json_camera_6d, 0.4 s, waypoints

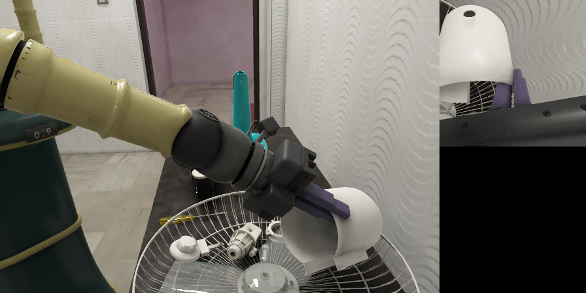R 164 93 439, 88 46 11, 42 -66 -63, 6. Camera 1181, -6 -91 -41
{"arm": {"position": [0.164, 0.093, 0.439], "rotation": [0.213, -0.599, 0.772, 0.423, -0.656, -0.625], "gripper": 0.006}}

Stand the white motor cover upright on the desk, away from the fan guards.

{"arm": {"position": [0.157, 0.071, 0.424], "rotation": [0.214, -0.601, 0.770, 0.423, -0.654, -0.627], "gripper": 0.000}}
